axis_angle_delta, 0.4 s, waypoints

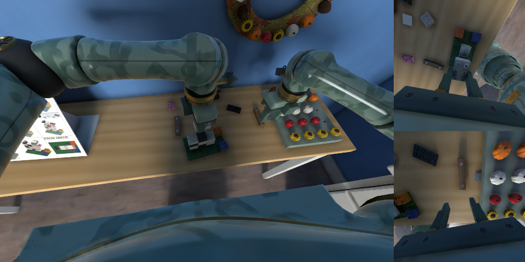R 421 -313 92, 0 0 -100, 15 -99 0, 46. L 387 -45 160, 0 1 -100, -99 -16 0, 30. Base. Camera 166 -9 529, 47 -6 -88, -13 -99 0

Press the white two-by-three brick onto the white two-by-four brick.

right position: 0.0 0.0 0.0; rotation: 0.96 -0.28 -0.07 0.1
left position: -0.5 -3.7 -2.3; rotation: -0.88 0.15 -0.45 1.1; gripper: 2.1
base: 0.0 0.0 0.0
